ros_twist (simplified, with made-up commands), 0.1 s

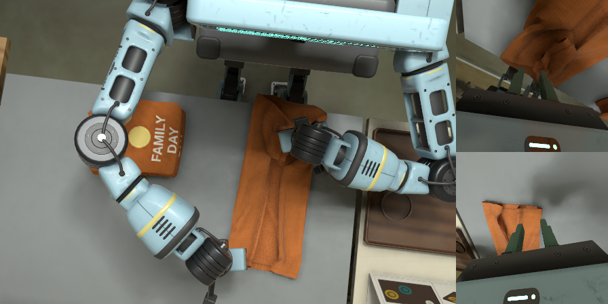R 609 -58 905, 8 20 -98, 18 -97 -19, 34. L 277 80 886, -28 1 -96, 31 -94 -10, 31. Base. Camera 476 -81 2002, -11 -1 -99, -12 99 0

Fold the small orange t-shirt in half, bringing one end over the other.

right_twist: {linear: {x: 0.000, y: 0.000, z: 0.000}, angular: {x: 0.00, y: 0.00, z: 0.00}}
right_gripper: {position: 0.034}
left_twist: {linear: {x: -0.006, y: -0.006, z: -0.030}, angular: {x: 0.00, y: 0.00, z: 0.00}}
left_gripper: {position: 0.031}
cmd_vel: {linear: {x: 0.000, y: 0.000}, angular: {z: 0.00}}
